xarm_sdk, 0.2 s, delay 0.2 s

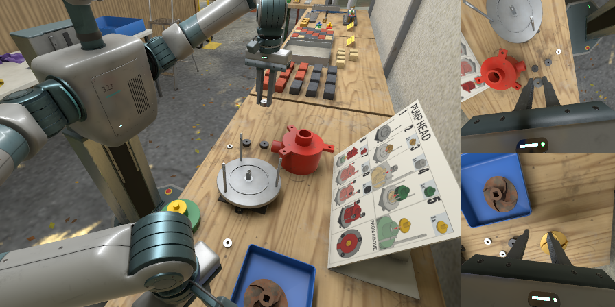R 620 -373 66, 1 0 -100, -25 -97 0, 48. L 521 218 201, 0 0 -100, -100 2 0, 24. Base. Camera 753 -445 586, -36 65 -67, 88 47 -2
right.set_servo_cartesian([620.4, -372.6, 66.2, -179.9, -0.4, -14.5])
right.set_gripper_position(320)
left.set_servo_cartesian([520.8, 217.6, 201.4, 179.8, 0.1, -91.3])
left.set_gripper_position(159)
base.move(0.0, 0.0, 0.0)

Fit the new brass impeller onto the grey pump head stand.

right.set_servo_cartesian([563.5, -419.6, 66.0, -179.9, 0.1, -24.6])
left.set_servo_cartesian([521.1, 217.6, 201.5, 179.8, 0.1, -91.3])
left.set_gripper_position(0)
base.move(0.0, 0.1, 0.0)
